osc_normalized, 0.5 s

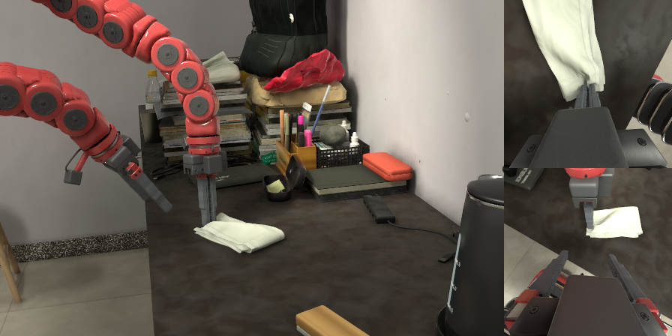R 420 -128 90, 52 24 -82, 42 -91 -1, 79. L 527 -80 18, -2 -15 -99, -92 -39 8, 3. Camera 415 -1273 474, 16 95 -28, 98 -18 -5

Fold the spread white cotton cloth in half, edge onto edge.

[0.000, 0.000, 0.000, 0.000, 0.000, 0.000, -0.97, -0.120, -0.046, 0.061, -0.011, -0.094, 0.002, 1.00]
